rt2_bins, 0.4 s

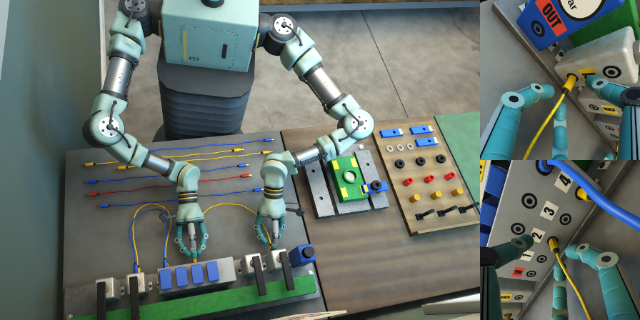R 670 16 41, 94 20 -29, -28 -6 -96, 38, tips 0 -47 147, 15 9 147, -15 9 146. L 619 255 42, 79 8 -61, 61 6 79, 37, tips 0 45 147, 15 -9 147, -15 -8 147. Base. Camera 870 22 1134, -43 10 -90, -4 99 13

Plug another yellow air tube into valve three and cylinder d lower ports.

0 108 120 154 127 141 121 186 128 128 128 128 128 128 128 128 128 106 123 155 126 136 137 187 128 128 129 128 128 128 128 128 128 128 128 128
